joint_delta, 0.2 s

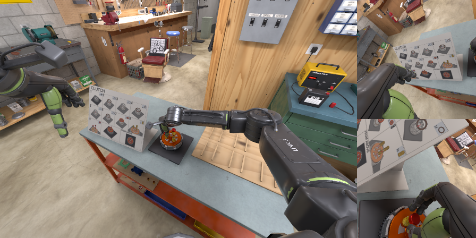R joints 76 24 -92 83 45 -58 60, 593 -56 117, 1 0 -100, 98 20 0, 23, tips 13 28 124, 24 65 126, 6 67 126, -10 43 56, -22 42 51. L joints 103 53 -66 122 81 -101 65, 424 193 427, 0 -1 -100, -100 0 0, 96, tips 15 12 123, 21 -106 124, 4 -106 125, -13 -107 122, -28 -104 102. Torso joints 462. Base. Camera 105 -18 657, 72 -17 -67, -22 -97 0

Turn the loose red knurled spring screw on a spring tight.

R521529475466667642212499t500500500i500501500m500500500r500499500l500500500 L500500500499500500500500 B500500500
